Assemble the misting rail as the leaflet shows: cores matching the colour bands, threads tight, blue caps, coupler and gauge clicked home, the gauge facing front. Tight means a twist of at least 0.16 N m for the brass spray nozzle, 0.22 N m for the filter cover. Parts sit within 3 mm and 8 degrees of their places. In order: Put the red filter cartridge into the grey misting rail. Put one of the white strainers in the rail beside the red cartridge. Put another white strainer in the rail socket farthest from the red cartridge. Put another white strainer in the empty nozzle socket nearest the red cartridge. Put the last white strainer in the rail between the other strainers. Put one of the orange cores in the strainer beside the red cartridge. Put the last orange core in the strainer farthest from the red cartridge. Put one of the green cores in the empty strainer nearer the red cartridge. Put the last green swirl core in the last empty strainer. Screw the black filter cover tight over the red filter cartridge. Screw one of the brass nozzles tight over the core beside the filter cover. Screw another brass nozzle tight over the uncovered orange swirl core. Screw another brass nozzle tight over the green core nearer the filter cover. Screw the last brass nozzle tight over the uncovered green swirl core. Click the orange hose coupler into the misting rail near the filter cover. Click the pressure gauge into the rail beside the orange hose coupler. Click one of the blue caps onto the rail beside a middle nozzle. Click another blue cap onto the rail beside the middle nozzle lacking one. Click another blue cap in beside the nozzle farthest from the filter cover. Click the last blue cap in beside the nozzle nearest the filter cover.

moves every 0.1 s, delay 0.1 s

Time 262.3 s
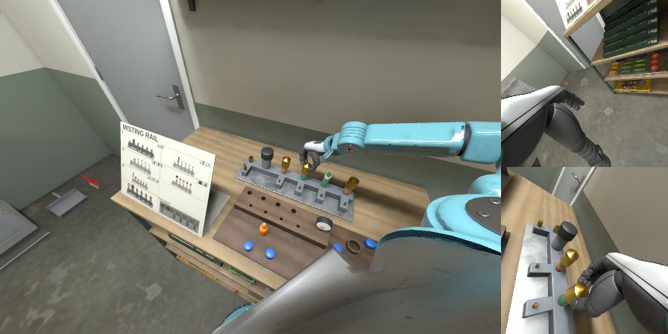C545 R554614369500600500470500595025t515527624i523568625m506567625e615539302 L399669205500600500550500413096t515512623i521394624m504394625e434572136 E470546

R500500500500551500500
R500500500500556499500e472511535
R500500500500558499500
R500500500500559499500
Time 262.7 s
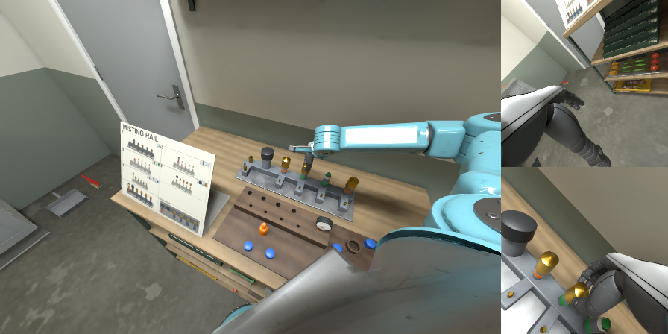C545 R554614369499600500543500590025t515526624i523567625m506566625e608543312 L399669205500600500550500413096t515512623i521394624m504394625e434572136 E470546

R500500500500559499500
R500500500499559499500e461509528
R500500500499559500500
R500500500500559500500
